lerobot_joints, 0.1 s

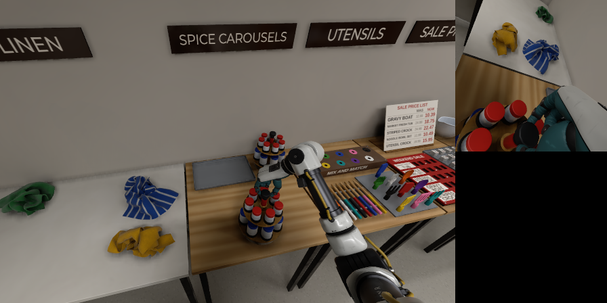R joints 20 33 105 65 -97 -41, 465 -289 232, 0 0 -100, 49 87 0, 16, tips 16 25 124, 15 70 125, 7 43 69, -10 40 61, -21 40 55. Torso joints 446. Base. Head -16 38. Camera 75 -28 781, 75 -22 -62, -28 -96 0
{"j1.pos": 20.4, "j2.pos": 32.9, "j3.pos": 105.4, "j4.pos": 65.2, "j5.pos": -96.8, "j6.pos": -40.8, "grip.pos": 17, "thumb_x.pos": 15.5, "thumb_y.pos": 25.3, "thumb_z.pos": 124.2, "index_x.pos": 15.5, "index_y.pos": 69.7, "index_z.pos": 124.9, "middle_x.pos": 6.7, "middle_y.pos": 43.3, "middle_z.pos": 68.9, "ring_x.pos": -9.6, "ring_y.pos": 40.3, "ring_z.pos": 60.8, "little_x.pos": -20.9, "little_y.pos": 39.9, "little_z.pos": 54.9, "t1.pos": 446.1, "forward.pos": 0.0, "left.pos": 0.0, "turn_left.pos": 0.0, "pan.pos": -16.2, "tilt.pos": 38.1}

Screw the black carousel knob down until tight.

{"j1.pos": 12.7, "j2.pos": 29.5, "j3.pos": 115.9, "j4.pos": 44.3, "j5.pos": -88.7, "j6.pos": -11.8, "grip.pos": 1, "thumb_x.pos": 16.0, "thumb_y.pos": 35.7, "thumb_z.pos": 122.1, "index_x.pos": 16.3, "index_y.pos": 60.2, "index_z.pos": 122.9, "middle_x.pos": 6.7, "middle_y.pos": 43.2, "middle_z.pos": 66.9, "ring_x.pos": -9.7, "ring_y.pos": 40.2, "ring_z.pos": 58.8, "little_x.pos": -20.9, "little_y.pos": 39.6, "little_z.pos": 53.5, "t1.pos": 446.0, "forward.pos": 0.0, "left.pos": 0.0, "turn_left.pos": 0.0, "pan.pos": -16.4, "tilt.pos": 38.1}
